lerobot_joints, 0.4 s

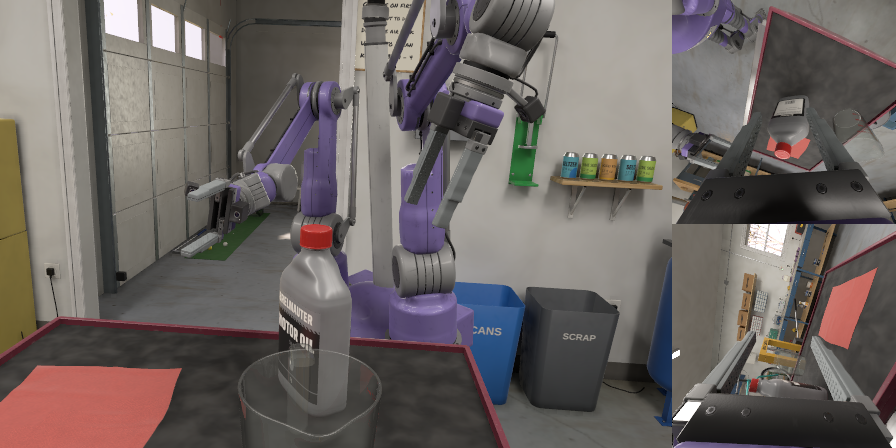R joints -27 -13 117 -70 -12 -34, 433 105 184, 79 61 -3, 7 -15 -99, 80. L joints 55 -1 66 23 93 -74, 268 425 254, 15 -27 -95, 34 92 -20, 64. Torso joints 288. Camera 768 816 371, -65 -73 -23, -75 65 4
{"right_j1.pos": -26.6, "right_j2.pos": -12.8, "right_j3.pos": 117.4, "right_j4.pos": -69.7, "right_j5.pos": -11.8, "right_j6.pos": -34.2, "right_grip.pos": 100, "left_j1.pos": 54.8, "left_j2.pos": -1.1, "left_j3.pos": 65.9, "left_j4.pos": 22.6, "left_j5.pos": 93.3, "left_j6.pos": -74.0, "left_grip.pos": 80, "t1.pos": 288.2}

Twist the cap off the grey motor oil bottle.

{"right_j1.pos": -26.9, "right_j2.pos": -4.4, "right_j3.pos": 120.6, "right_j4.pos": -89.5, "right_j5.pos": -30.7, "right_j6.pos": -54.3, "right_grip.pos": 100, "left_j1.pos": 42.9, "left_j2.pos": 2.8, "left_j3.pos": 61.6, "left_j4.pos": 17.1, "left_j5.pos": 89.4, "left_j6.pos": -103.8, "left_grip.pos": 80, "t1.pos": 288.2}
